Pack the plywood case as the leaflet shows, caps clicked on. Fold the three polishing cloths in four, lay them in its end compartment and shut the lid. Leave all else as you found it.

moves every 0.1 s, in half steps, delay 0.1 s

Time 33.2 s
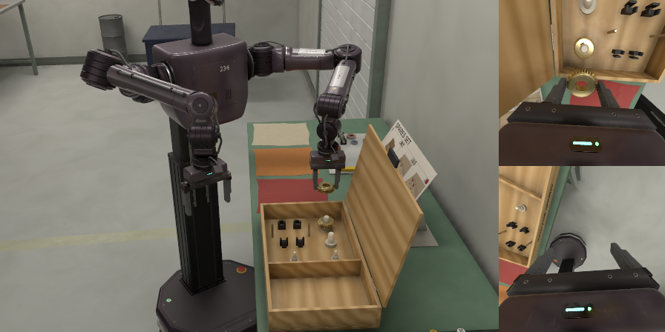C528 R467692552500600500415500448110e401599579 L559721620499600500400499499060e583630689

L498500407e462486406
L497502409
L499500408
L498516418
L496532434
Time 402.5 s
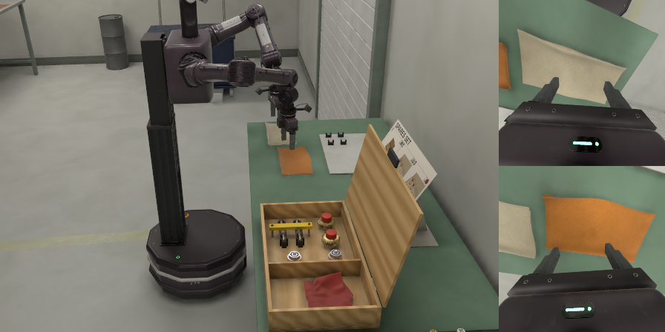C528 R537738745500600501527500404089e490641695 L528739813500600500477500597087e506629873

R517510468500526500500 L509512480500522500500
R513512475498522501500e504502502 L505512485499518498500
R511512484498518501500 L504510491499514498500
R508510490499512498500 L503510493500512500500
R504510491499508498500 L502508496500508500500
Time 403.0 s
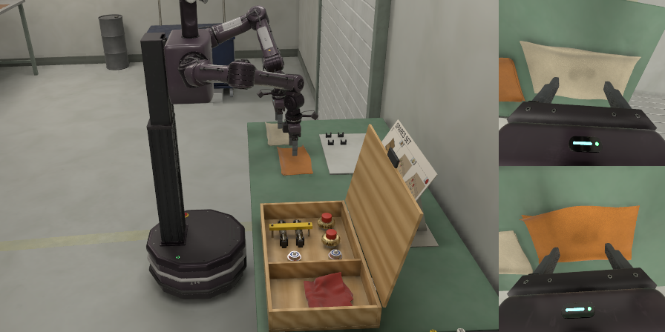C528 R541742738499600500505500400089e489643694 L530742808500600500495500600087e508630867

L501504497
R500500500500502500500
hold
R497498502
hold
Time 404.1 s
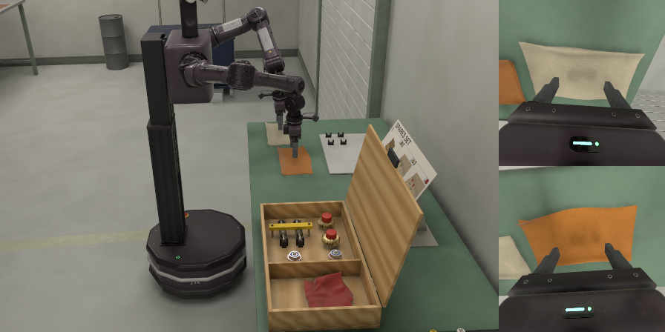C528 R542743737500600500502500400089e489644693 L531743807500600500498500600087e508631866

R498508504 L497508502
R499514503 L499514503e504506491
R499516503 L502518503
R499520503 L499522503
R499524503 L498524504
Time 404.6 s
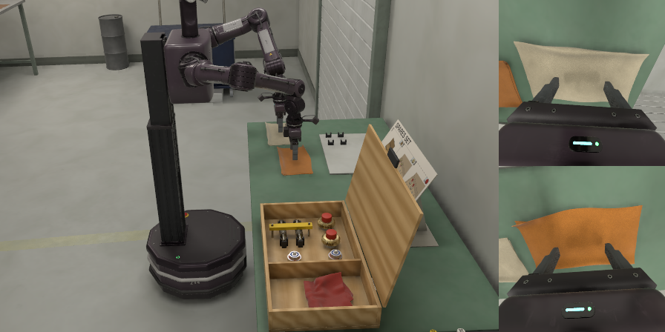C528 R542747737500600500502500400089e490645694 L531747807500600500498500600087e509632865

R500520504 L499522503
R499516503 L501518502
R499512503 L499512503
R497508502 L497508502
R497502502
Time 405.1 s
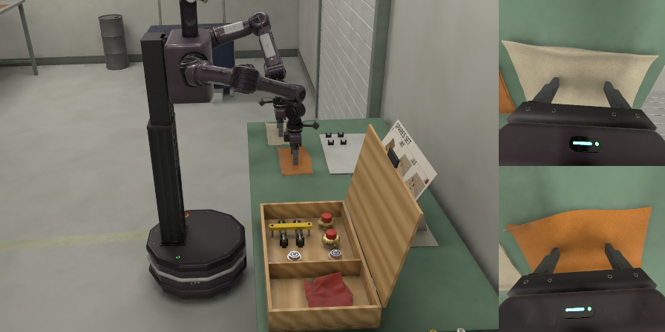C528 R543752738500600500502500400089e492648695 L531752808500600500498500600087e510636864

hold
L499498503
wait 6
R498500501 L498500504
R498504501 L498504504
R498506501 L498506501
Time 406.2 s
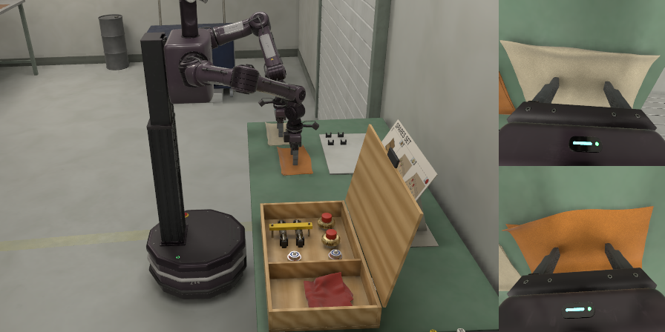C528 R543752737500600500502500400089e492648695 L532752808500600500498500600087e510637864

R498506501 L498506501
R498504501 L498506501
R497506502 L498506501
L497508502
hold
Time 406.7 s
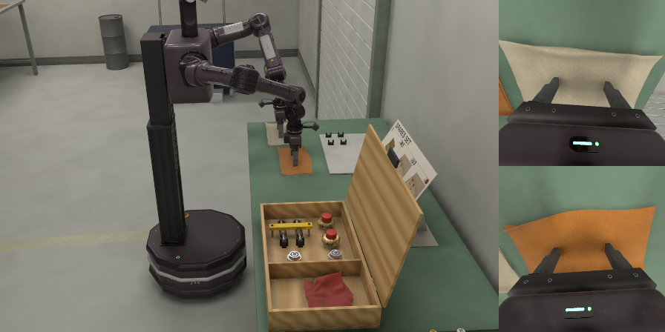C528 R543754738500600500502500400089e493648695 L532754808500600500498500600087e510638863

hold
hold
R498506501500500500497 L497506502500500500497
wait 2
R498506501500500500508 L497506502500500500508
hold
R497504502500500500497 L497506502501500502497
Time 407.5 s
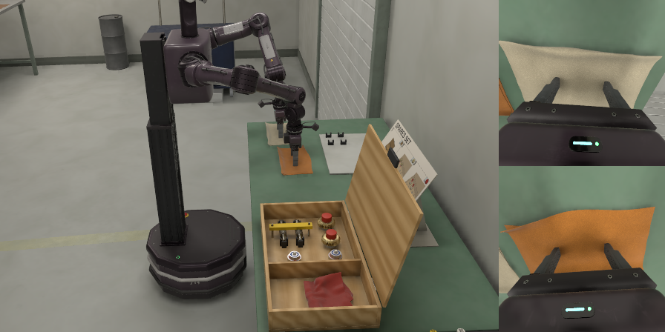C528 R543754738500600500502500400086e493649696 L532754808501600500498500600085e510638863

hold
hold
R497506499500500500508 L498508504500500500508
L498506504500500500497
R497504502501500502497
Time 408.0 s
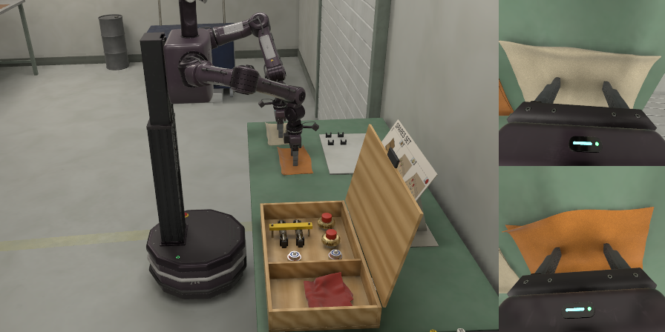C528 R543754738501600500502500400083e493649695 L532754808500600500498500600082e510638863

hold
R497506502 L498508504500500500508
R496506500500500500497 L498506504500500500497
hold
R497506502500500500497
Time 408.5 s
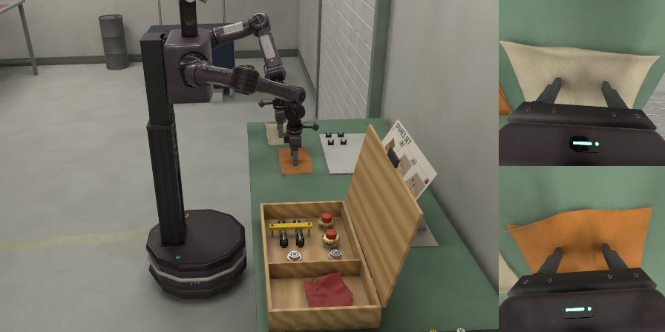C528 R543754738500600500502500400078e493649696 L532754808500600500498500600079e510638863

L497508502500500500496
R496504500501500502497
L497506502500500500497
R497506499500500500497
L497506502500500500497
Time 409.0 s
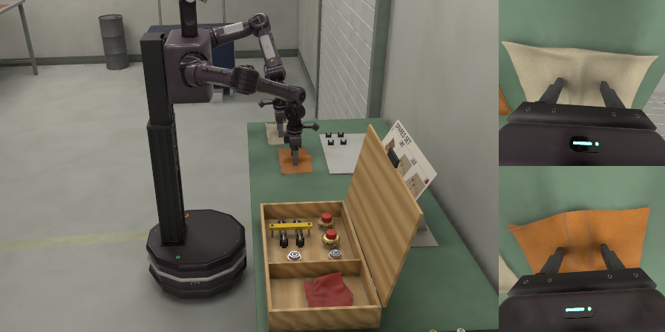C528 R543754738500600500502500400070e493649695 L532754808501600500498500600073e510638863

R497506502500500500497
L497508502501500502497
R497506502500498500497
L498508504500500500497
R496504500501500502497
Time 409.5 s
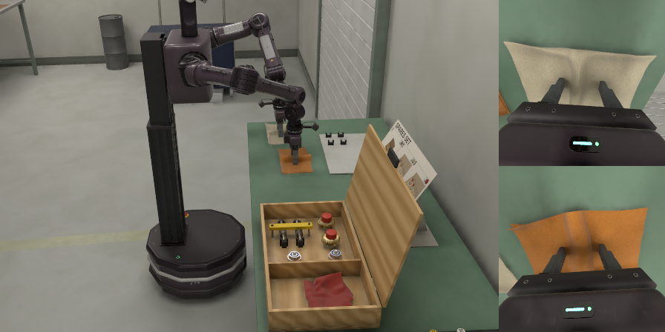C528 R543754738501600500503500400064e493649695 L532754808500600500498500600065e510638863

R496506500 L498506504500500500497
R498506501500500500497
L497506502500500500497
R497506502500500500497
L497506502501500502497
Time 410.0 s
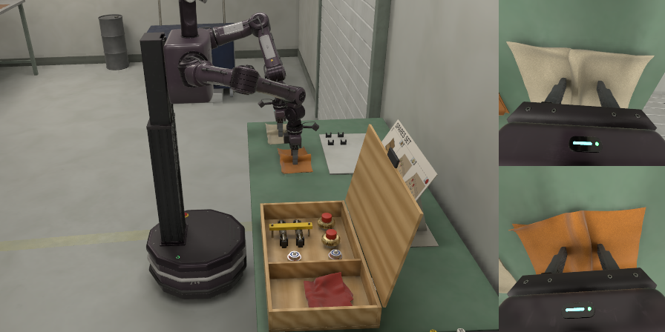C528 R543754738501600500502500400056e493649695 L532754808501600500497500600059e510638864

R496506500501500502497
L498506504500500500497
R496506500500500500497
L498506504500500500497
R497506502500500500497
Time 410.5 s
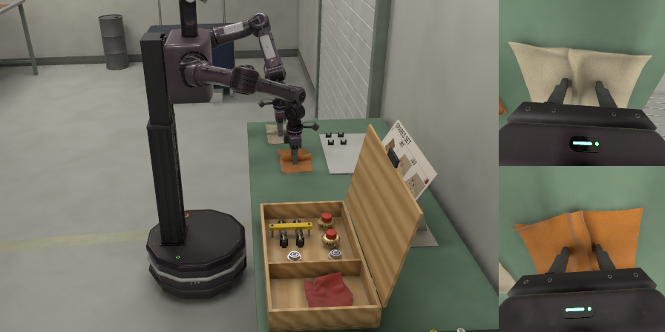C528 R543754737501600500502500400051e493649695 L532754808500600500497500600051e510638864

L497508502500502500497
R497506502501500502497
L497506502501500502497
R496506500500500500497
L498506501500500500497
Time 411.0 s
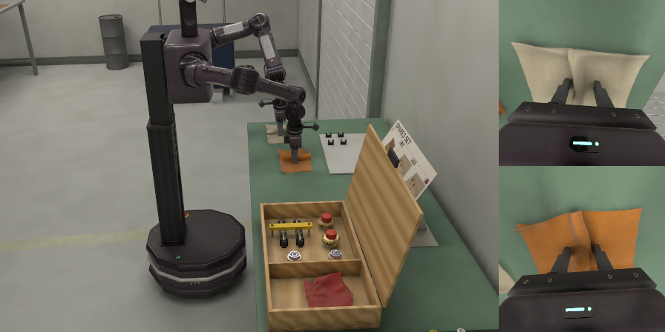C528 R543754738500600500502500400043e493649695 L532754808500600500498500600045e510638863

R497506502500500500497
L498506504500500500497
R497506502501500502497
L498508504500500500497
R496506500500500500497
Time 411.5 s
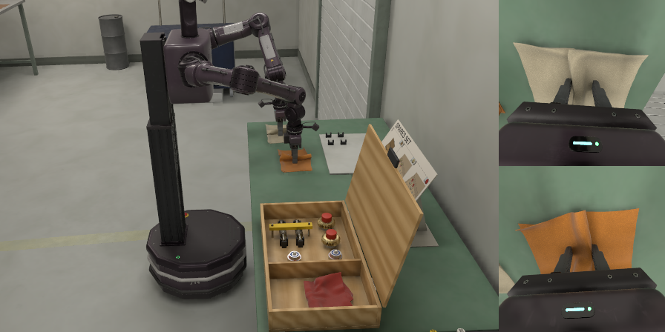C528 R543753738500600501502501400037e493649695 L532754808500600500498500600037e510638863

L498506504500500500497
R497506502498500501497
L497506502500500500497
R496506500501500502497
L497506502501500502497
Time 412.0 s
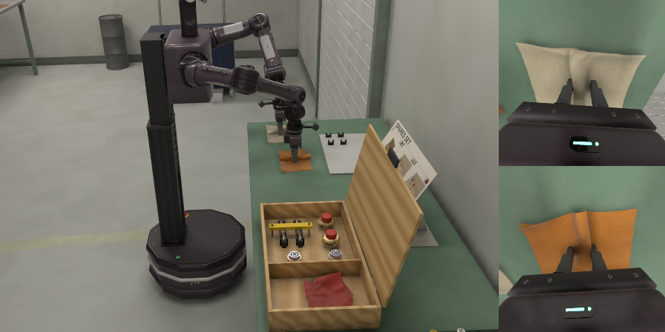C528 R543754738500600500502500400029e493649696 L532754808501600500498500600032e510638864

R496506500500500500497
L497508502500500500497
R496506500500500500497
L498506504500500500497
R497506502499498503497
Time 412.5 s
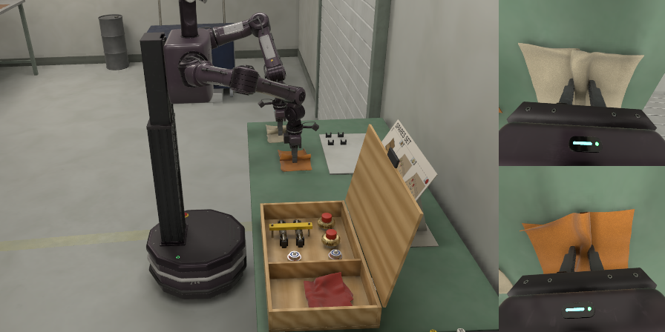C528 R543753738501600500502500400024e492649695 L532754808500600500498500600024e510638863

L498508504500500500497
R496508500500500500497
L497506502501500502497
R496506500500500500497
L498508501500500500497
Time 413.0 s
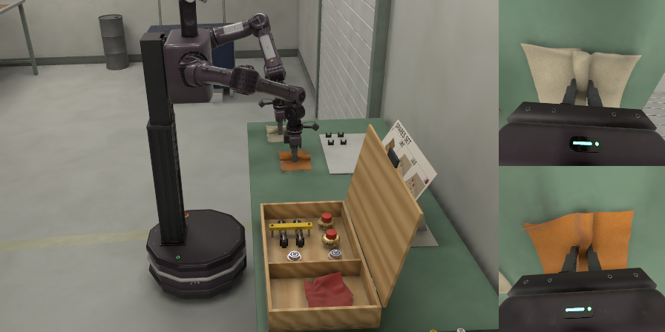C528 R543753738501600500502500400017e493649695 L532754808500600500498500600019e510638863

R496506500501500502497
L498508504500500500497
R496506500498500501497
L498508504500500500497
hold
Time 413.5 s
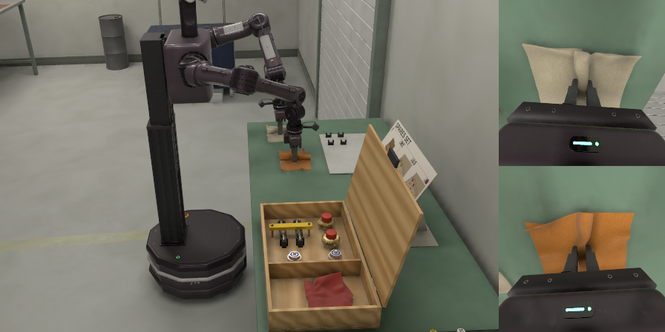C528 R543753738501600500502500400013e493649695 L532754808500600500498500600013e510638863

hold
hold
R496506500501500502493 L498506504501500502493
R496506500501500502493 L498506504501500502493
L497506502500500500500
R497504499 L498504504
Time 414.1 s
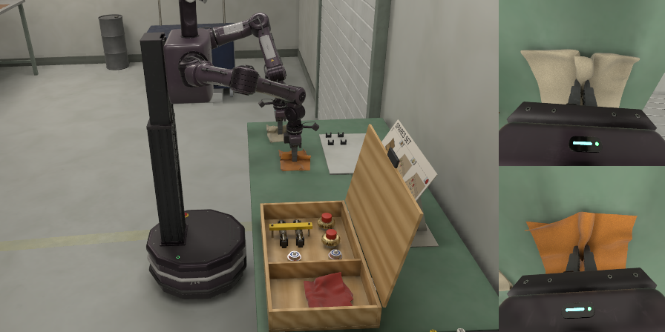C528 R543753738500600501503501400008e492649695 L532754808500600500498500600005e510638863

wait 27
R496502500
hold
R497504499
hold
hold
hold
hold
hold
hold
hold
hold
hold
hold
hold
hold
hold
hold
hold
hold
hold
hold
hold
hold
hold
hold
hold
hold
hold
hold
R496500500 L498500501
R496494500 L498494501
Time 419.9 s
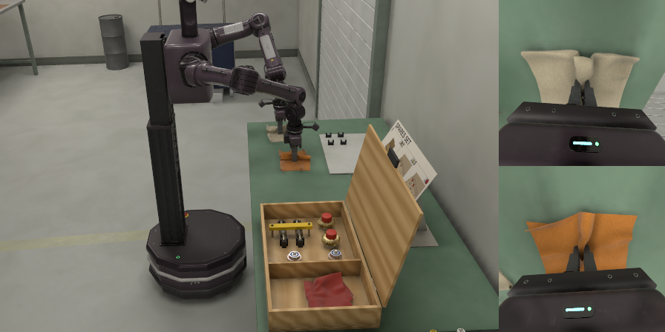C528 R543753738500600501503501400008e492649695 L532754808500600500498500600005e510638864

R498488501 L498486501
R498480504 L497480502
R498472504 L497476502
R497470502497500499500 L498472504
R496472500 L498472504
